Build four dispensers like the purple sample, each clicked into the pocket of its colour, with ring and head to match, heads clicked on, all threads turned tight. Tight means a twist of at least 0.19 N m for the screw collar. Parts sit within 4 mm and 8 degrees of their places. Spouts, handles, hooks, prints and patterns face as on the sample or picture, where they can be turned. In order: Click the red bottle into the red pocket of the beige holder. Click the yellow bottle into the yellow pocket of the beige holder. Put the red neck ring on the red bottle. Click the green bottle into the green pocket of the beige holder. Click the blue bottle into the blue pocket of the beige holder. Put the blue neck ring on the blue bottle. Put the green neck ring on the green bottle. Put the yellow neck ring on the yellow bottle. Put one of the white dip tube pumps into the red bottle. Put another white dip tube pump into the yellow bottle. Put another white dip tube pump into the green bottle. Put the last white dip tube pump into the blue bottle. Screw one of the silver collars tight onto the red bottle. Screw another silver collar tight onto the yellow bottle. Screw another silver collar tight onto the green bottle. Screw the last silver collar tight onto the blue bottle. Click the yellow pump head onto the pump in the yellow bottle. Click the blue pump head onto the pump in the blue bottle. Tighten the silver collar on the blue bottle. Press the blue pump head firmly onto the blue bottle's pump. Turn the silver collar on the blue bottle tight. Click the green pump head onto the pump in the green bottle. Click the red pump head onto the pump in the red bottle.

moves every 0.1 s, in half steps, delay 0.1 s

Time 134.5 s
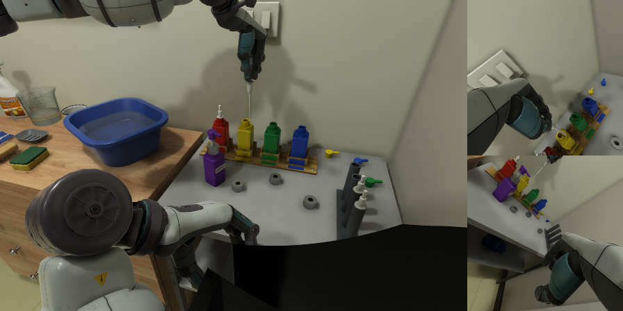C534 R495601312534592483568488573050t522523654i530593655m506593654e486626220 L509560435500600499440500420000t522453653i531435655m505434655e381510383

L496510506503498501500
hold
hold
hold
L501502497504500500500
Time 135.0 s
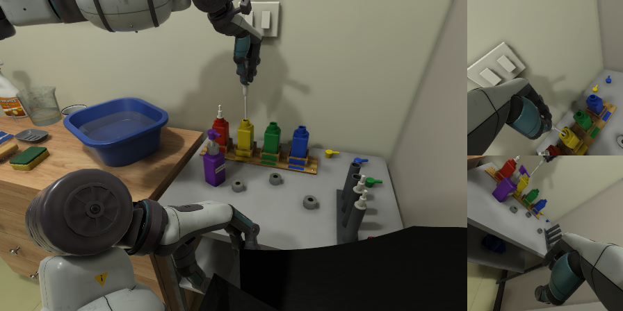C534 R496601312534592483568488573050t522523654i530593655m506593654e486626220 L508561436500600500441500419000t522453653i531435655m505434655e381511383

L504502494509500500500
L504502494512500501500
L505504496512500501500
L503518496
L502534499
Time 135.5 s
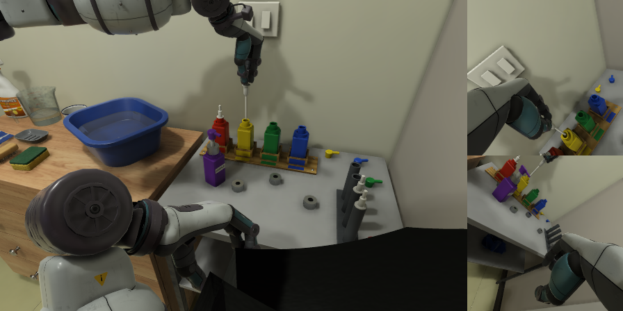C534 R496601312534592483568488573050t522523654i530593655m506593654e486626220 L509562435499600508441506419000t522453653i531435655m505434655e381512383

L498554501e499520498
L501568502502500499500e499524498
L501570502e499528498
L500568500e501530497
L500556500
